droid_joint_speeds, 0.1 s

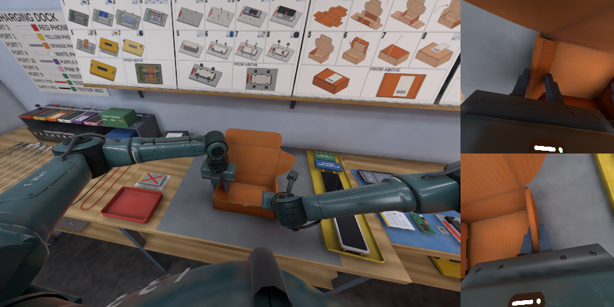R joints 85 28 -118 119 -154 76 -69, 457 -88 29, 68 0 -74, 0 -100 0, 9. L joints 75 34 -88 100 75 -84 66, 452 111 43, 4 -3 -100, -2 -100 3, 32. Torso joints 392. Base. Camera 110 15 509, 75 14 -64, 18 -98 0

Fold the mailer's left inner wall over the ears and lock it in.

[-0.01, 0.00, -0.01, -0.01, -0.02, -0.01, 0.01, 1.00, -0.03, 0.26, -0.31, 0.83, -1.46, 0.23, 0.83, 0.79, 0.007, 0.000, 0.000, 0.00]
